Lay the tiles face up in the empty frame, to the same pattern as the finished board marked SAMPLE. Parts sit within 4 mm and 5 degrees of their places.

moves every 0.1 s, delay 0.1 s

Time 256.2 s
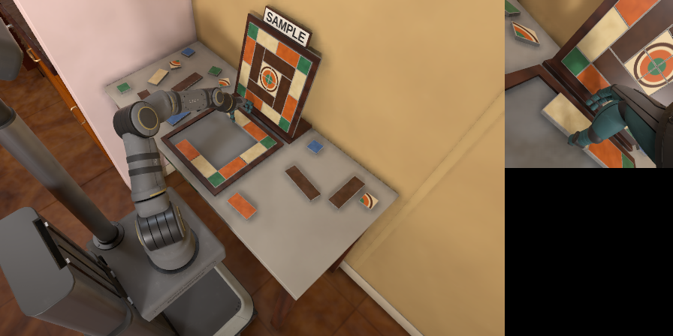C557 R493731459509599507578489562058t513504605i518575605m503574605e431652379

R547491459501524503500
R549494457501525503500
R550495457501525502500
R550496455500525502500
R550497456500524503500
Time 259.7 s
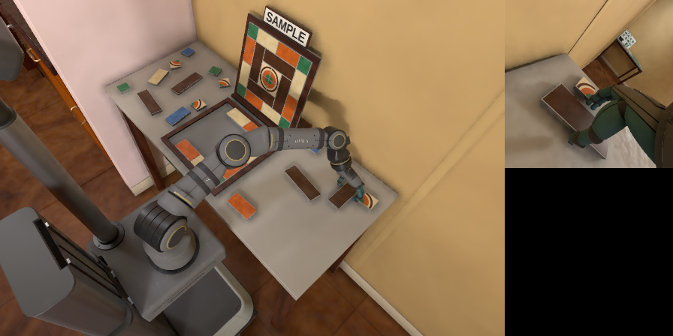C557 R582738382500600500567500426056t513505605i518573605m503573605e488679377

R500503500t500510499i500488500m500488500
Rt500510500i500489500m500489500
Rt500501500i500499500m500501500
Rt500504500i500499500m500501500
Rt500509499i500497499m500500499
Rt500511499i500494499m500497499
hold
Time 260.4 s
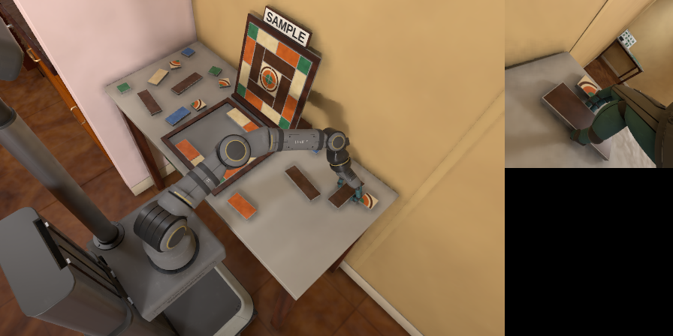C557 R582739382500600500567500426044t513510604i518566605m503567605e488679377

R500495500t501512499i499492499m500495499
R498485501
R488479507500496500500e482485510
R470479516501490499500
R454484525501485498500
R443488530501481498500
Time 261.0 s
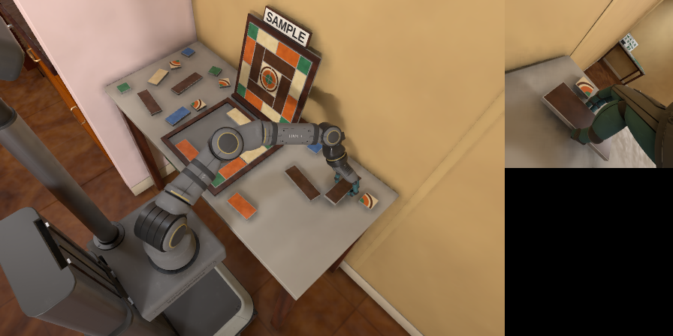C557 R574733386501600501573500432043t513511605i517566605m503567605e478671382

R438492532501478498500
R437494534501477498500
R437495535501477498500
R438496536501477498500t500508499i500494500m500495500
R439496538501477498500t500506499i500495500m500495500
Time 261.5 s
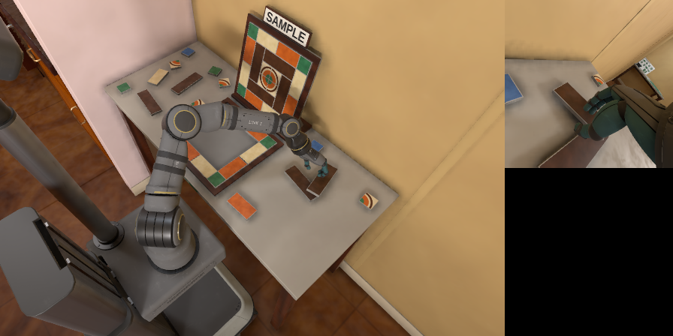C557 R546730402505600504592497461024t514523603i517557604m503561604e451657384

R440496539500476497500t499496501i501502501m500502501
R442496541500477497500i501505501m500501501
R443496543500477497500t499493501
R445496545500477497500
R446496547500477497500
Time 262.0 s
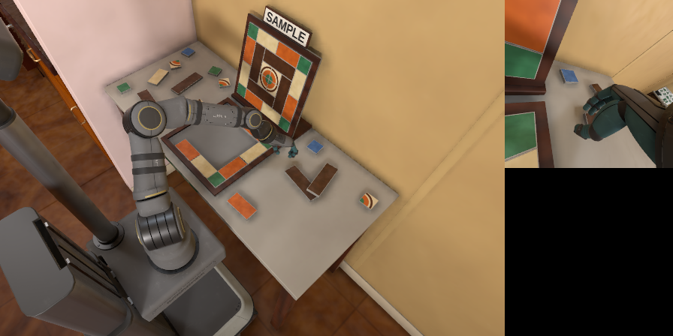C557 R524728418508600506599493491030t513518604i518561605m503561605e433651379

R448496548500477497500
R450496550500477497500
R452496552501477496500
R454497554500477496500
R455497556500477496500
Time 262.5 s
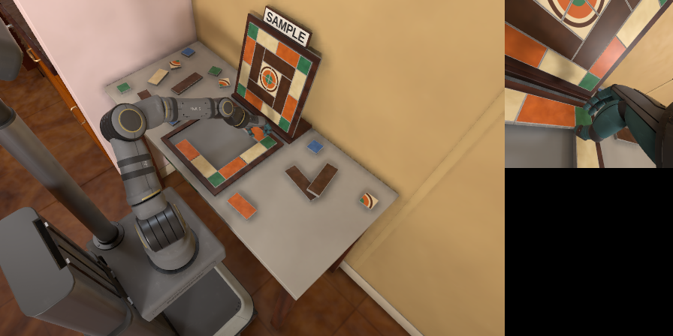C557 R502727441511599509596487526031t513518604i518561605m503561605e423651376

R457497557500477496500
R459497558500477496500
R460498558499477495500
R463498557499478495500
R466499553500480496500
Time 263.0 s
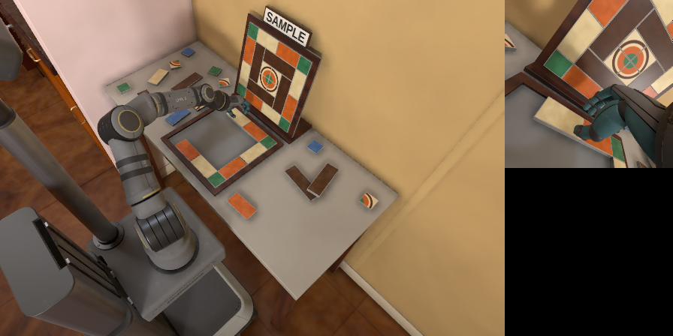C557 R485726465515598512581481555031t513518604i518561605m503561605e421656379

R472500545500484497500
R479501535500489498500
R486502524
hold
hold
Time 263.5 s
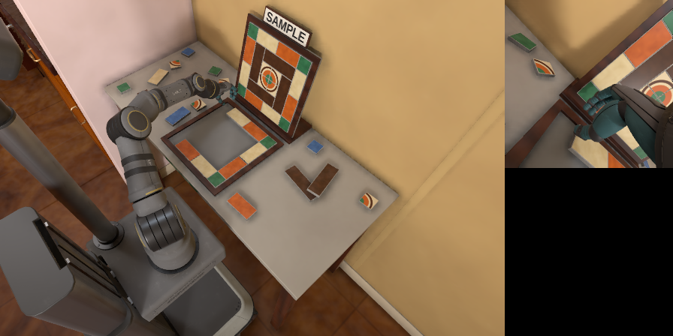C557 R477726477515598513573480565031t513518604i518561605m503561605e423661383

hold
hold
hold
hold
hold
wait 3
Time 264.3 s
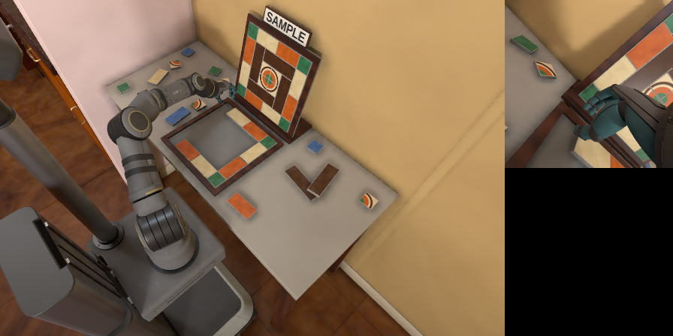C557 R477727477515598513573480565031t513518604i518561605m503561605e423661383

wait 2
R508494493500502501500t500497500i500503500m500503500
R516490485500505501500t500491500i500508500m500508500
R528488474501510503500t500486500i500513500m500514500e499488493
R537489464501516504500e500488493
R543491457501520505500
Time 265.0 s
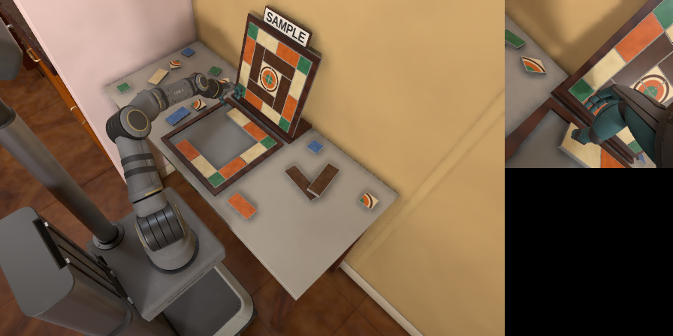C557 R486723469514598512581482555055t512506604i518573606m503574605e423658381

R547493454501522505500
R549495452500523505500
R551496451500524505500
R551497450500524505500
R551498450500524505500
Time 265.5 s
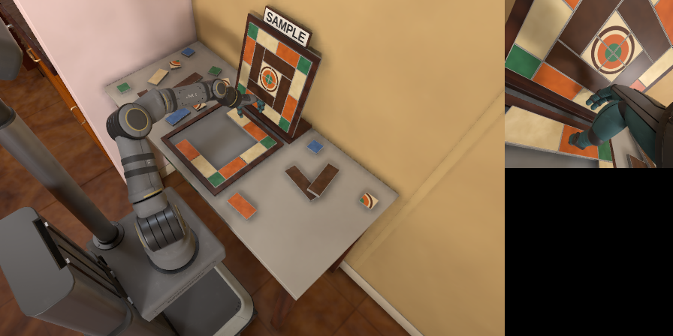C557 R504721451510599510595487529059t512504604i518574606m503575605e427653379

R551499450500524505500
R551499451499524504500
R551500450499524504500
R551500450499524504500
R551501450499524504500
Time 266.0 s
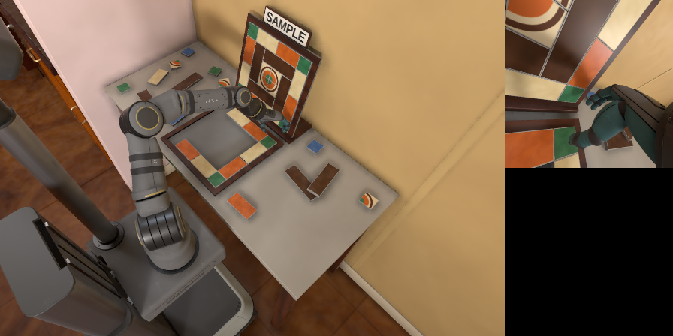C557 R525721431507600506600494495059t512504604i518574606m503575605e436653381

R551502450499524504500
R551503450498524504500
R551503450498524503500
R551504450498524503500
R550505451498523503500
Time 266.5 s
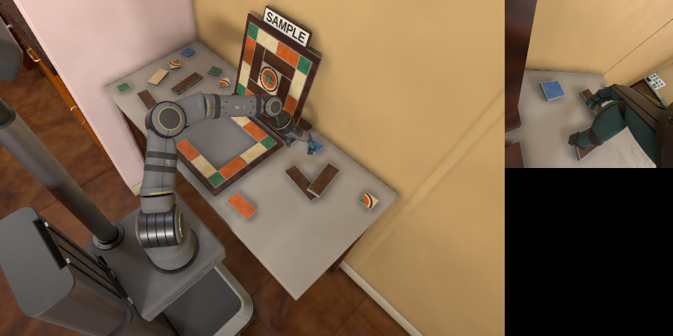C557 R546722410503600502592498462059t512504604i518574606m503575605e450657384

R546507454498521503500e542520503
R541508458499519502500
R533510467499514501500
R524510476
R514508486500504500500
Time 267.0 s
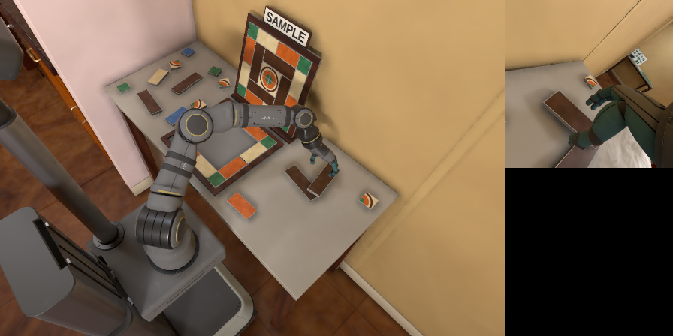C557 R562726394500600500580500440059t512504604i518574606m503575605e466664385

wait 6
R500499500
hold
hold
R501507500498500503500
R502513501496500505500
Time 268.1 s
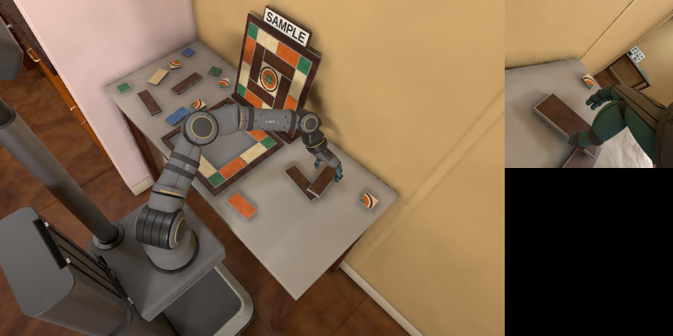C557 R563727393500600500579500439059t512504604i518574606m503575605e467665384

R503518501495500507500
R503518500495500506500
R501516500497500505500
R500514499
R500512499499500501500
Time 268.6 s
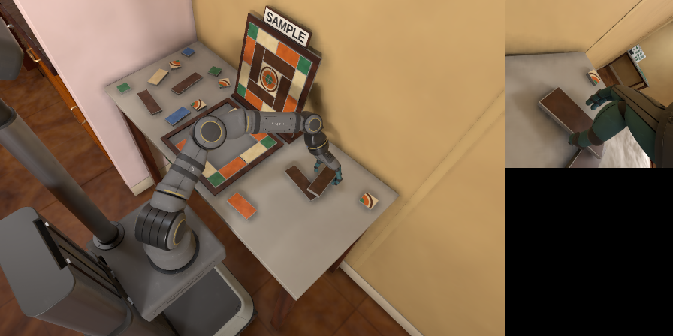C557 R564734393492599494579503439059t512504604i518574606m503575605e472670384

R500510499t500504500i500498500m500497500
Rt500510500i500492500m500492500
R500504499t500513500i500489500m500488500
Rt500511500i500489500m500489500
Rt500503500i500499500m500500499
